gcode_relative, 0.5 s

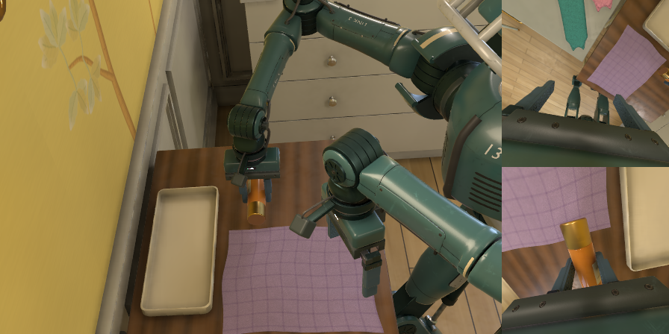R 435 -275 71, 0 0 -100, 93 -36 0, 39. L 400 116 300, 0 0 -100, 0 -100 0, 110. Base. Camera 673 676 1103, -17 -70 -69, -94 33 -10

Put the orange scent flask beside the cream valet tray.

T1 G91 G1 X28.2 Y107.6 Z-5.5 A0.0 B0.0 C0.0 S34.0
